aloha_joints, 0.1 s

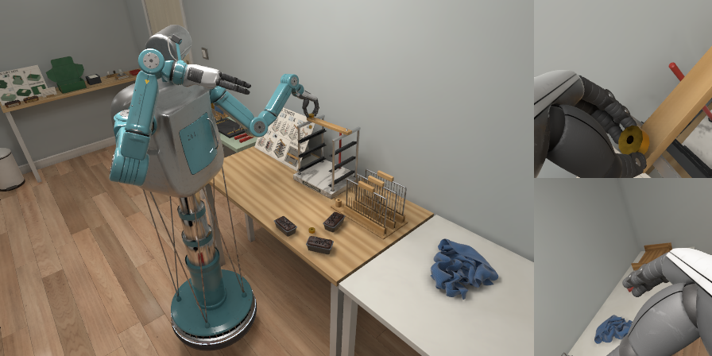R joints 85 52 -22 121 77 -93 103, 419 -196 1549, 34 80 -49, 92 -39 1, 96, tips 15 -12 123, 21 106 124, 4 106 125. L joints 36 12 53 103 -17 -93 -12, 378 611 1128, 1 1 -100, -60 -80 -1, 21, tips 15 -30 123, 24 -68 125, 6 -65 124. Torso joints 494. Base. Camera 952 -1103 1871, -38 76 -52, 91 40 -8
[0.621, 0.208, 0.923, 1.792, -0.295, -1.630, -0.212, 0.22, 0.015, -0.030, 0.123, 0.024, -0.068, 0.125, 0.006, -0.065, 0.124, 1.477, 0.901, -0.378, 2.119, 1.336, -1.621, 1.799, 1.00, 0.015, -0.012, 0.123, 0.021, 0.106, 0.124, 0.004, 0.106, 0.125, 0.494, 0.000, 0.000, 0.000]

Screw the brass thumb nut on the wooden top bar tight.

[0.581, 0.329, 0.982, 1.717, 0.070, -1.738, -0.582, 0.06, 0.014, -0.037, 0.121, 0.023, -0.062, 0.124, 0.006, -0.063, 0.123, 1.477, 0.901, -0.378, 2.119, 1.335, -1.621, 1.799, 1.00, 0.015, -0.012, 0.123, 0.021, 0.106, 0.124, 0.004, 0.106, 0.125, 0.494, 0.000, 0.000, 0.000]
